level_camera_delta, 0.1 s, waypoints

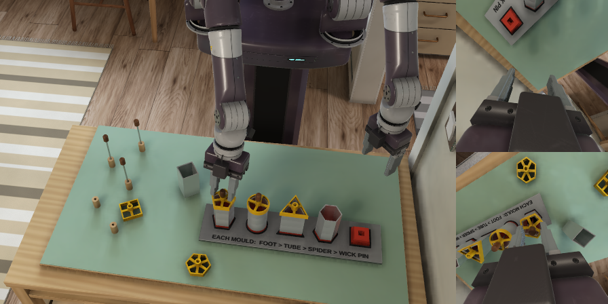R -13 1020 745, -9 98 -20, -92 -1 39, 34. L 368 975 809, 0 100 0, -53 0 85, 69. Base. Camera 2018, 0 76 65, 100 0 0

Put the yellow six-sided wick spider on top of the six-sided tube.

R500497500499501500500 L500499501500498500500 B500500500
